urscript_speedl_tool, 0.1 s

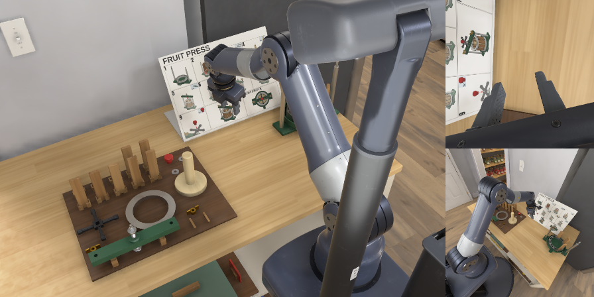R -11 860 1112, 10 95 28, 75 11 -65, 43. Base. Camera 1041, -3 68 73, 100 4 0

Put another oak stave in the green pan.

speedl(in_tool([-0.240, -0.106, -0.050, 0.32, 0.09, -0.68]), a=5)
rq_move(155)
set_base([0.000, 0.000, 0.00])
